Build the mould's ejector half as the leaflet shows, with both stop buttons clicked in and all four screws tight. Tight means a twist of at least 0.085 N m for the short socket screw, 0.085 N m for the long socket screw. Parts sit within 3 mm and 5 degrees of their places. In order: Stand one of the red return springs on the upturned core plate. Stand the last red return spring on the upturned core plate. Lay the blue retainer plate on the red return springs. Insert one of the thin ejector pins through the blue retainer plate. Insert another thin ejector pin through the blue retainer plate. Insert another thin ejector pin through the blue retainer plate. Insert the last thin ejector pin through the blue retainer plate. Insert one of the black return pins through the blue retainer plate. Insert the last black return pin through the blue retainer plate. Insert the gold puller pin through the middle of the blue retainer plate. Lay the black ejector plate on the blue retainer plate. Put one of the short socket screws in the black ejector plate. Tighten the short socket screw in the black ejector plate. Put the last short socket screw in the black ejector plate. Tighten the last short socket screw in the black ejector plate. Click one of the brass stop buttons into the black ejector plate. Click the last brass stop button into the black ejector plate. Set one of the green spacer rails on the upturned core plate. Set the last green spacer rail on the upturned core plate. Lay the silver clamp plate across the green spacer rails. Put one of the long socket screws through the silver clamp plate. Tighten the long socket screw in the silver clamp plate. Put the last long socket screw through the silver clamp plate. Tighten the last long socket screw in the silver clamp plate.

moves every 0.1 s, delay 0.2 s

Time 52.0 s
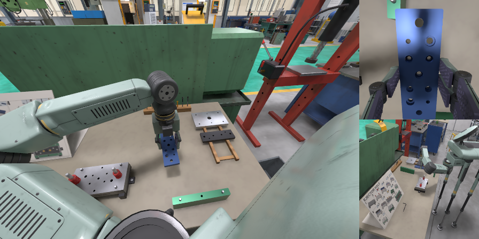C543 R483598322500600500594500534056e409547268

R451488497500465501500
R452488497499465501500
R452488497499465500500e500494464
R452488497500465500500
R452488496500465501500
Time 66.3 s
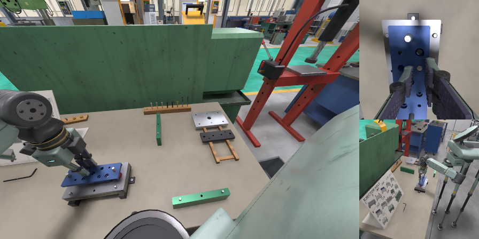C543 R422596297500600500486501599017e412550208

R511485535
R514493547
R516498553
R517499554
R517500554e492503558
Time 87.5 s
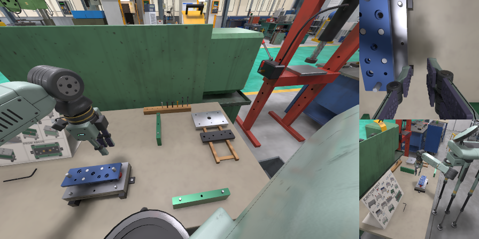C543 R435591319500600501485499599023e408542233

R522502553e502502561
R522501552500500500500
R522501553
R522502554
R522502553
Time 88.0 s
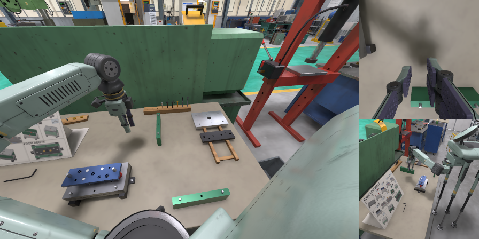C543 R447592346500600500486500599023e410543265

R522501552
R521501552501501500500
R521502552
R522502554
R522502554
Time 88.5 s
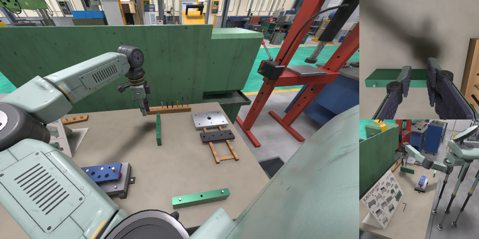C543 R458592373501600500487500599023e422543292

R522503554501500501500
R521505552
R520506550501501500500
R516510541
R511512529501500501500
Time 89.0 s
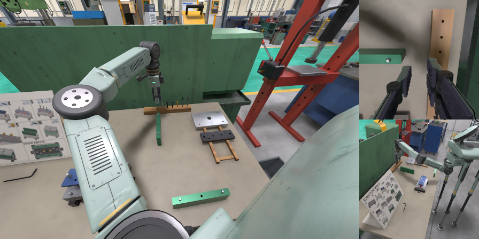C543 R470594401501600499487501599023e444548316

R504509514
R500503505
hold
hold
R500509500
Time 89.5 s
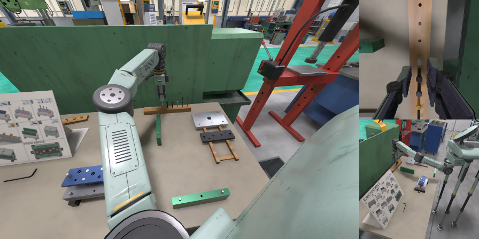C543 R473597408500600500487500599023e453551322

R500516500500501500500
R500519500
R501515500
R500508500
R500503500
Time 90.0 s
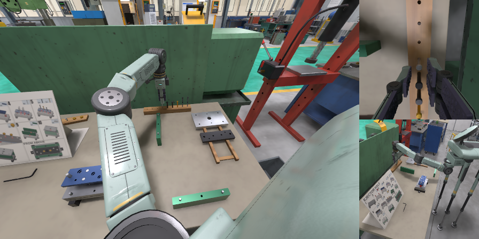C543 R473603408500600500488500599023e451554322

hold
R500500500500500499484
hold
hold
hold
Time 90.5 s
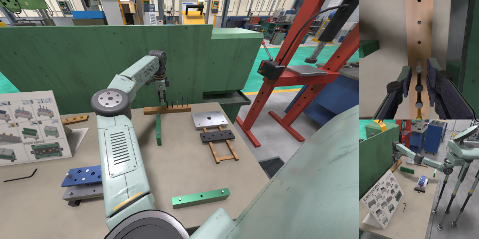C543 R473604408501600500488500599017e451554322

hold
hold
R500500500500500500497
hold
hold
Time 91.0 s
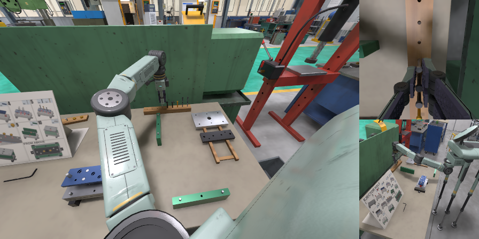C543 R473604408501600500488500599008e451555322

hold
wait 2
R500493500
R500486500
R500482500
R500480499
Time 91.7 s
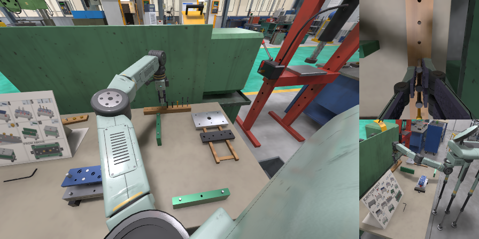C543 R473602408501600500488500599008e451553321

R498474493
R495468485
R490469471
R486475458
R483483450e455485461
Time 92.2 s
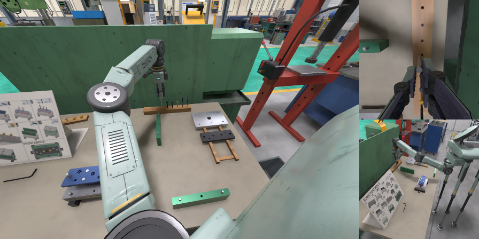C543 R472589404500600500488500599008e448546317

R483488448e458489459
R483492448499499500500
R483494447
R483496447
R483496447e471498455
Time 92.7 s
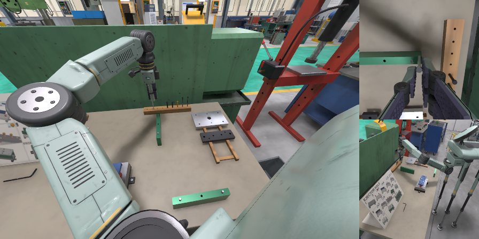C543 R463582378500600501488499599008e427539294

R483496448e470511459
R483496448e473513459
R482496447499499499500e477509455
R482496447
R483496448
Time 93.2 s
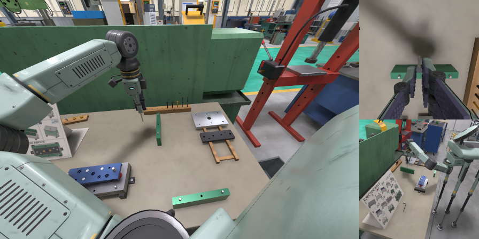C543 R455580351500600501487499599008e412541270

R482496446e490500446
R482496447e494500445
R482496446e496505447
R483496447e497511449
R483497448499499499500e500512448
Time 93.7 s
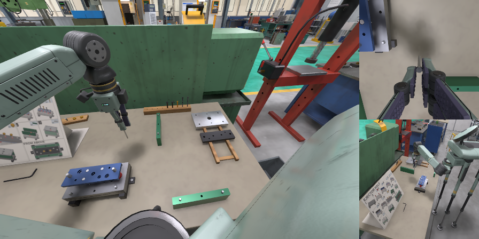C543 R446577324500600501487499599008e407543242

R483498446e507508442
R484500449e517498439
R487504460e516500451
R491507472
R495506486499500500500
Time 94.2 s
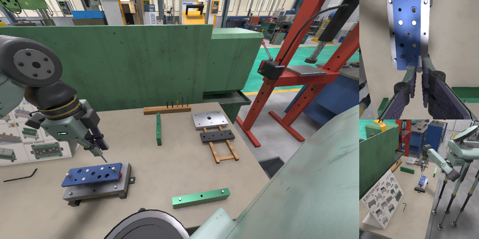C543 R437576297501600501486499599008e412546213

R497503495
hold
hold
R500504500499500500500e502496499
R499507500e504494496
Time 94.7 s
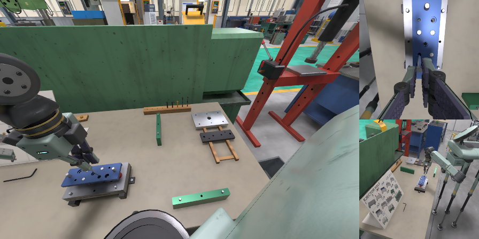C543 R435578292501600500486500599008e412548209

R499508500e506493494
R500507500500501500500e506494494
R500507499e503498496
R500507500e501500498
hold
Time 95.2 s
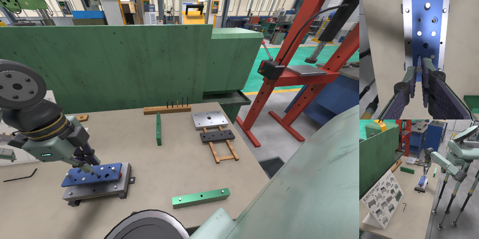C543 R435582292501600499486501599008e415545207

hold
hold
R500506500
R500513500
R500517500
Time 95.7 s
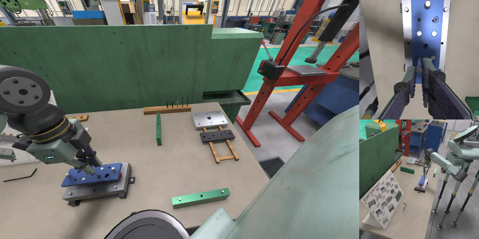C543 R435584292500600499486501599008e415545207

R500517500
R500516500
R500517500
R500515500
R500513500
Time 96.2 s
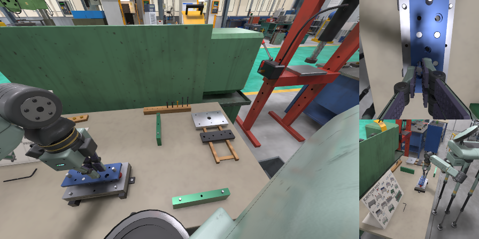C543 R435593292501600499487501599008e414549206

R500507500
R500502500500500500509
hold
hold
hold
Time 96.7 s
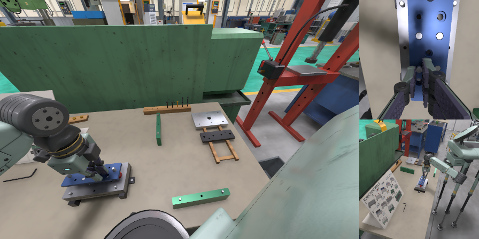C543 R435596291501600499487501599012e413550206

hold
hold
R502487504
R504475511500500500508
R511475527e494480532
R517487542
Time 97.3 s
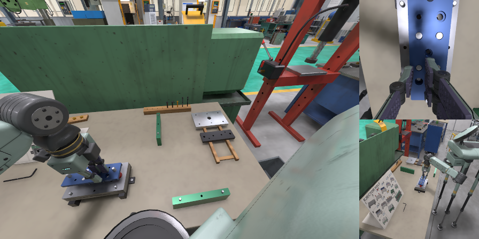C543 R436593293501600499487501599017e413547208

R520496552e490481558
R521501554e487496563
R521503553501500500500e490502564
R521504555e494506566
R521503554e498508564
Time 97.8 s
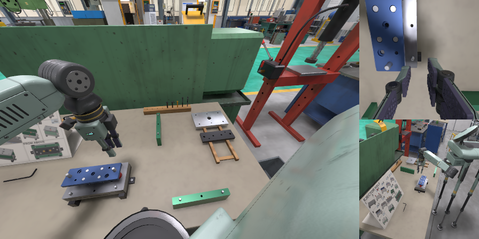C543 R445588316501600499487501599025e408541238

R522503555e504505562
R521504553e511499556
R521503554e516497554
R521503555e519499553
R521504555
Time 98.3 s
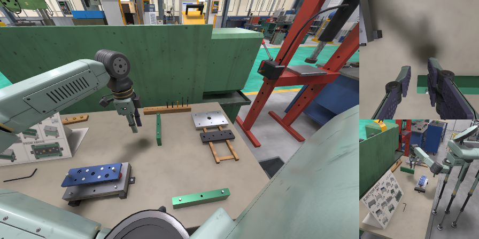C543 R456589344501600498487502599025e412542270

R521504555
R521503554
R521503554502501501500
R520504554
R521504555
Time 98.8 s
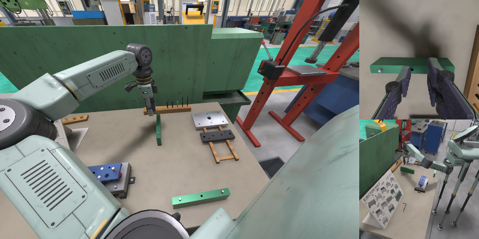C543 R467591372501600498487502599025e426543296

R521505555
R521505555
R519506552
R515511540
R510515528
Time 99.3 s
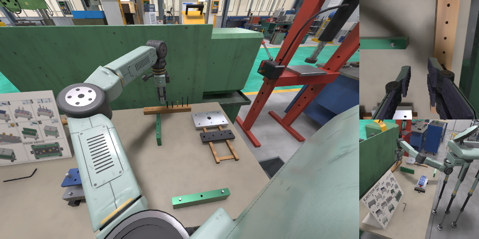C543 R478592400501600499487501599025e450548319

R503511514
hold
hold
hold
hold
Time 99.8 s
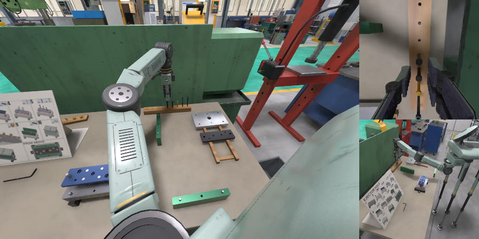C543 R481597409500600500487500599025e458552324

R500509500
R500517500500501500500
R500520500
R500515500
R500509500
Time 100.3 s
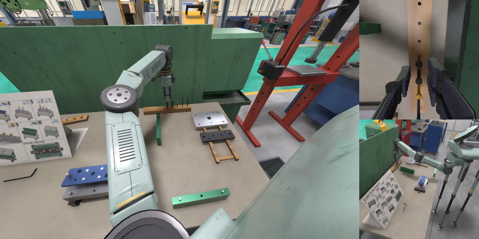C543 R481601409500600500488500599025e456554324

hold
hold
R500499500500500500483
hold
R500500500
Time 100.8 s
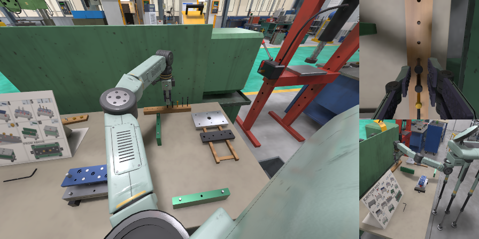C543 R481604410500600500488500599025e455555324

hold
hold
hold
R500500500500500500496
hold
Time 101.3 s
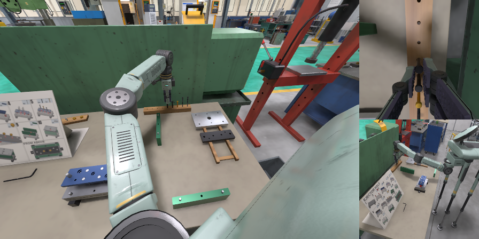C543 R481604410500600500488500599011e455555324

hold
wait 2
R500493500
R500485500
R500480500
R499479498
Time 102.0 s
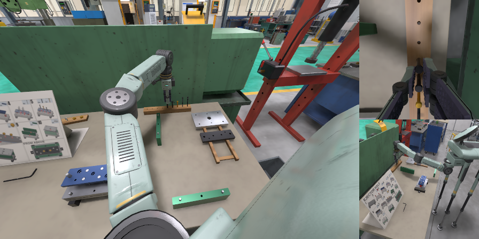C543 R481602410500600500488500599011e456554324

R495473492
R490467482
R482467468500498500500
R476477458499496500500
R472485452499496499500
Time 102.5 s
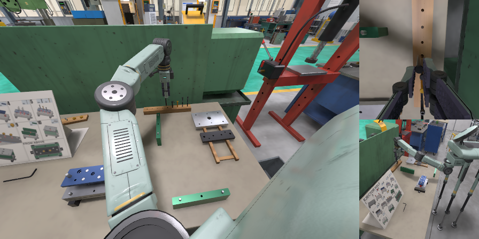C543 R478588405500600501488499599011e450546318

R471490450499496499500e454490459
R471493449499496500500
R471495449498496500500
R470496449498496499500
R471496449499496499500
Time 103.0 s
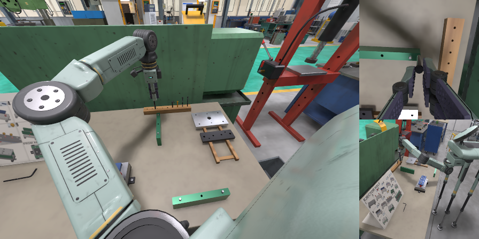C543 R464582380499600501481499598011e427539295

R471496450499496500500
R470495448499496500500
R470495449499496499500e478502449
R471496449499496499500
R470496449499496500500
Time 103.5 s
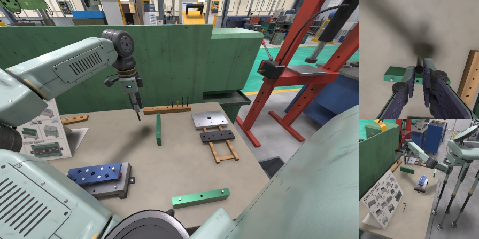C543 R449579353499600501474499597011e414537269

R471496450499497500500
R471496449499497500500
R471496449499496500500e495509447
R470496449499496500500e497512449
R471497450499496499500e500513450
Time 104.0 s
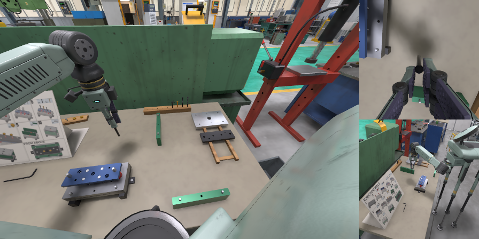C543 R434577327499600501468499595011e409540240

R471499450499495499500e504513450
R472500451499495500500
R477504460e511506458
R484507472e513498468
R492506486e509495483
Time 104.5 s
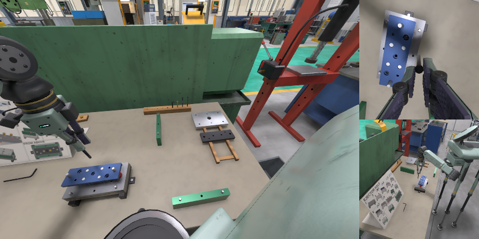C543 R419576302500600501460499592011e411546214

hold
hold
hold
R499504500
R499508500
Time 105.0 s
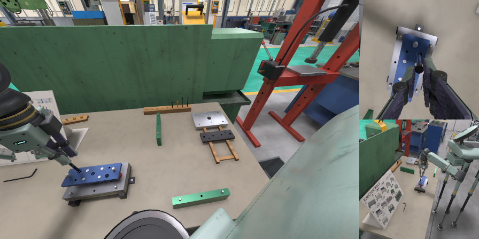C543 R417578296500600500461500592011e414544210

R499509500501500500500
R499508500
R500507500
R500506500
R500504500
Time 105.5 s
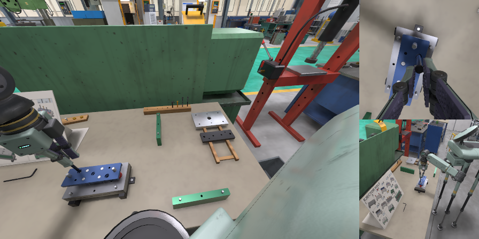C543 R416582296500600501461499592011e413547209

hold
hold
hold
R500506500
R500513500
R500517500
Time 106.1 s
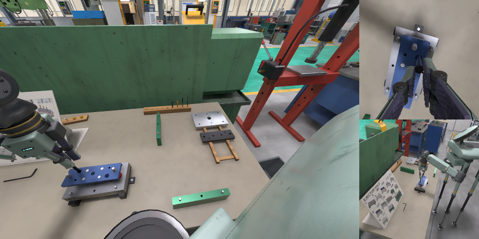C543 R416584296499600501460499592011e413547209

R500516500
R500516500
R500516500
R500515500
R500512500
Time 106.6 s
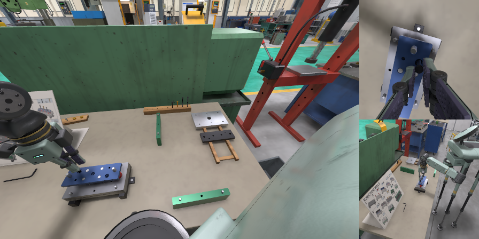C543 R416592296500600501460499592011e412551208

R500507500
R500503500500500500510
R500500500500500500508
hold
R500500500
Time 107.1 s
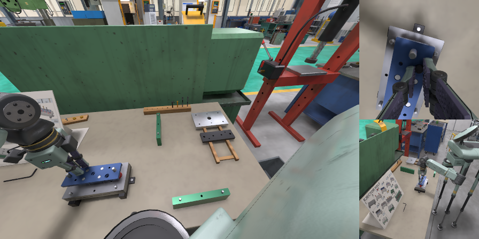C543 R416596296500600501460499592012e412553207

hold
hold
R504492507
R510485516500500500506
R519486530500502500500e492486533
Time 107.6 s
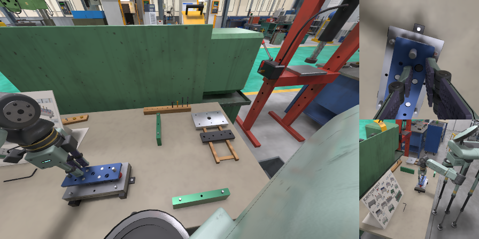C543 R417595297500600501460499592019e412552208

R526492540500503500500e490487544
R529497545500504500500e491487550
R530499547500504500500e494487553
R530500546500504500500e497489553
R530501546500503500500e499491551
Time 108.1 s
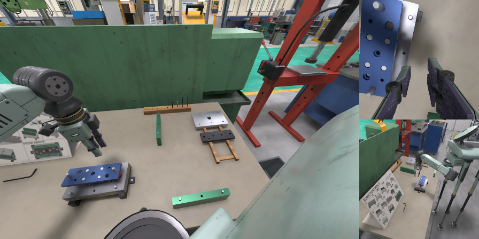C543 R429591317499600500465500594025e407544231

R530501547501503500500e501495554
R529501546501503500500e500508556
R529502546501503500500e503511557
R529502546501503500500e509505553
R529501545501503500500
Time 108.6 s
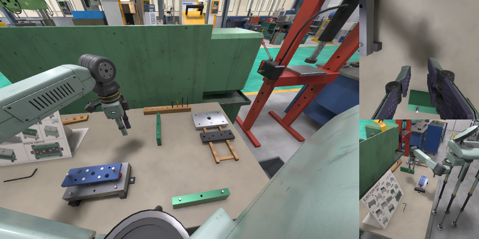C543 R445592341500600500471500596025e408544260

R530501546501504500500
R529501547500504500500
R529501547500503500500
R530501546501503500500
R530501546502503500500
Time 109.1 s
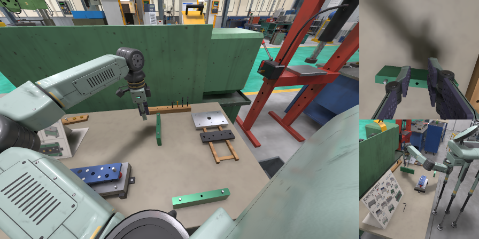C543 R461592366500600499477501597025e419544287

R530501547501504500500
R528502547501504500500
R529502548501504500500
R529503547501503500500
R529504546501503500500
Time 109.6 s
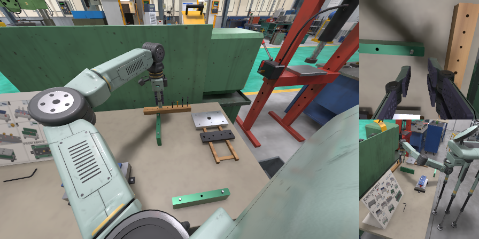C543 R476593390500600499483501599025e438546310

R527506544501504500500
R522509536
R515511525
R506508513
hold
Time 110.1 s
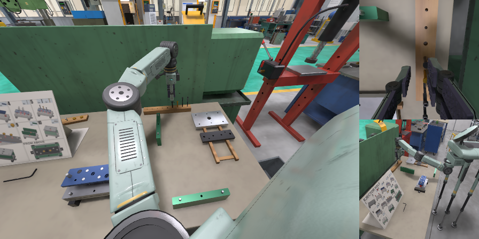C543 R489596409500600499488502599025e462552325

hold
hold
hold
hold
R500508501
R500516501501500500500
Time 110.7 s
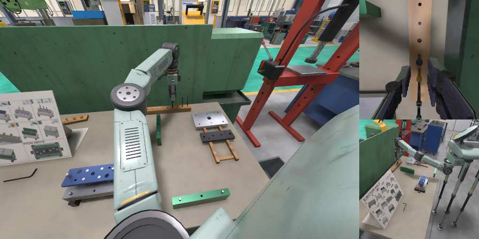C543 R489597410500600500488500599025e463552326

R499518500
R499514500
R500508500
hold
hold
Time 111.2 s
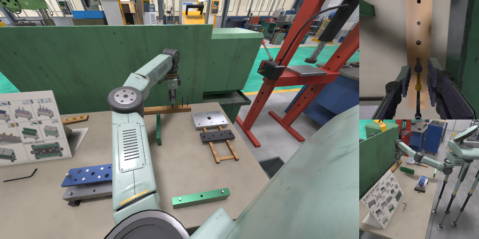C543 R489604411500600500488500599025e460555326

R500499500500501500483
hold
hold
hold
hold
hold
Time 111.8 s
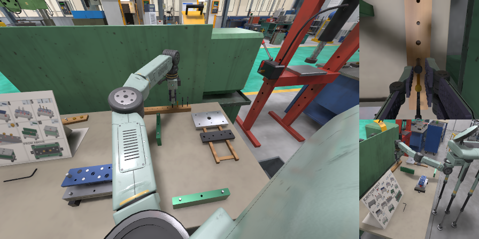C543 R489604411500600500489500599012e460555326

hold
R500500500500500500496
hold
hold
hold
